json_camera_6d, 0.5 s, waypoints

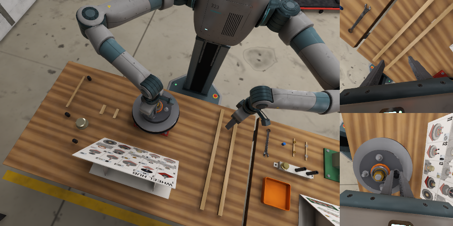R -85 4 954, -6 39 92, -45 81 -38, 18. L 317 44 946, -6 39 92, -80 53 -28, 80. Base. Camera 1044, 6 -39 -92
{"right": {"position": [-0.085, 0.004, 0.954], "rotation": [0.892, 0.434, -0.125, -0.447, 0.811, -0.377], "gripper": 0.018}, "left": {"position": [0.317, 0.044, 0.946], "rotation": [0.592, 0.755, -0.283, -0.804, 0.526, -0.279], "gripper": 0.080}, "base": [0.000, 0.000, 0.000]}

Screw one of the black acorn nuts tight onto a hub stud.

{"right": {"position": [-0.085, 0.005, 0.953], "rotation": [0.936, 0.342, -0.082, -0.346, 0.854, -0.388], "gripper": 0.028}, "left": {"position": [0.317, 0.044, 0.946], "rotation": [0.592, 0.754, -0.284, -0.804, 0.526, -0.278], "gripper": 0.080}, "base": [0.000, 0.001, 0.000]}
